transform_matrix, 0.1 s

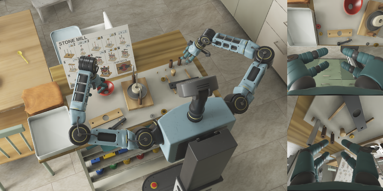R 533 -224 165, 29 32 -90, -73 69 1, 30, tips 19 -23 131, 19 23 131, -19 23 131, -19 -23 131. L 401 360 300, 0 0 -100, 0 -100 0, 28, tips 19 23 110, 19 -22 109, -19 -22 109, -19 22 109. Base. Camera -529 487 1649, 51 -21 -83, -38 -92 1
right matrix: -0.622 -0.725 0.295 0.533 -0.651 0.689 0.319 -0.224 -0.434 0.007 -0.901 0.165; gripper: 0.030; thumb: 0.019 -0.023 0.131; index: 0.019 0.023 0.131; middle: -0.019 0.023 0.131; ring: -0.019 -0.023 0.131
left matrix: 1.000 0.005 0.002 0.401 0.005 -1.000 -0.003 0.360 0.002 0.003 -1.000 0.300; gripper: 0.028; thumb: 0.019 0.023 0.110; index: 0.019 -0.022 0.109; middle: -0.019 -0.022 0.109; ring: -0.019 0.022 0.109
base: 0.000 0.000 0.000

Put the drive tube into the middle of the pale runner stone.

right matrix: -0.667 -0.675 0.314 0.560 -0.610 0.738 0.290 -0.279 -0.427 0.002 -0.904 0.165; gripper: 0.031; ring: -0.019 -0.023 0.130
left gripper: 0.029; middle: -0.019 -0.021 0.109
